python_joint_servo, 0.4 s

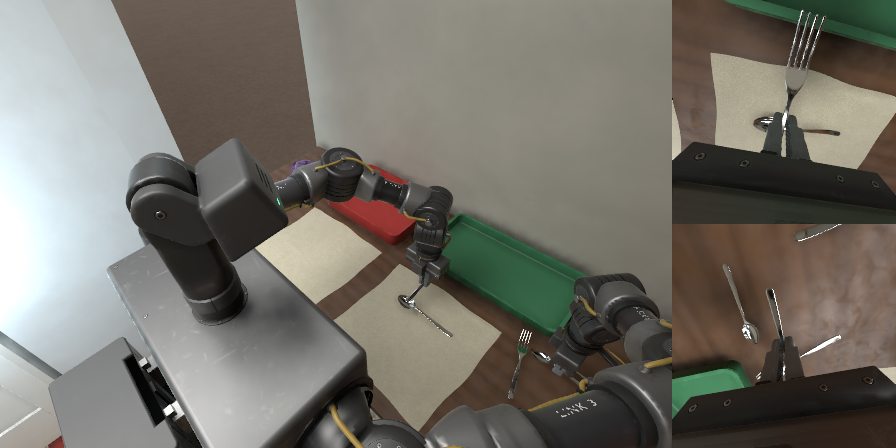R joints 90 33 -120 76 -61 7 46, 585 -339 901, 0 -1 -100, -100 1 0, 5. L joints 85 -1 -108 64 -72 2 -23, 571 35 907, 1 1 -100, 0 -100 -1, 7. Torso joints 823. Base. Camera 8 -310 1755, 45 58 -68, 73 -67 -9
right.servo_j([1.575, 0.570, -2.094, 1.323, -1.069, 0.121, 0.796])
right.gripper.move(0.005)
left.servo_j([1.478, -0.025, -1.883, 1.117, -1.252, 0.033, -0.410])
left.gripper.move(0.007)
torso.move(0.823)
base.move(0.000, 0.000, 0.000)

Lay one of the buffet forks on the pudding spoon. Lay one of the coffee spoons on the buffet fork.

right.servo_j([1.574, 0.563, -2.081, 1.369, -1.077, 0.097, 0.841])
left.servo_j([1.485, -0.045, -1.913, 1.139, -1.232, 0.065, -0.046])
left.gripper.move(0.005)
